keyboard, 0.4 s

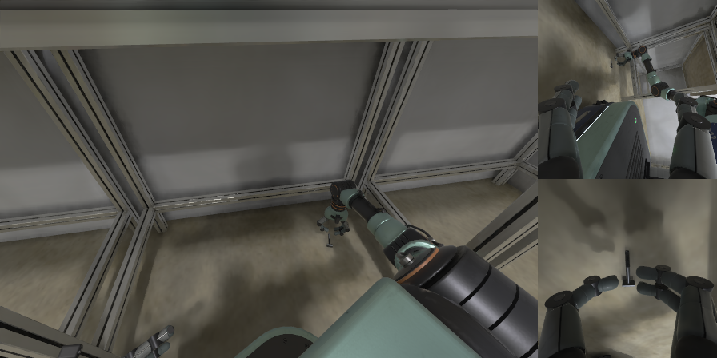R 270 748 529, -2 100 -9, 99 0 -17, 22, tips 0 -20 129, 12 19 131, -12 19 131. L -202 482 98, 70 24 67, 40 -91 -9, 126, tips 0 75 145, 12 -74 147, -12 -74 147. Base. Head -34 40. Camera 798, 0 65 76, 100 0 0

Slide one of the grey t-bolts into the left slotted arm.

R> d1 f26
